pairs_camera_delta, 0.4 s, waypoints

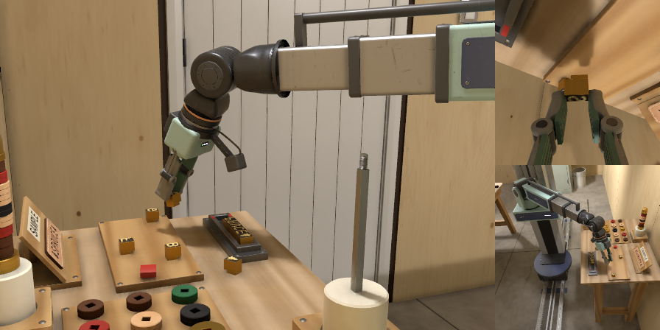R -131 39 952, -39 79 47, -53 22 -82, 21. Base. Camera 1140, 0 -97 -24

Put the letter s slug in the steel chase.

position x=+91 y=+15 z=+23 rotation rx=+5.0 ry=+34.9 rz=+13.9 grip=-21 | base forward=+0 left=+0 turn_left=+0.0
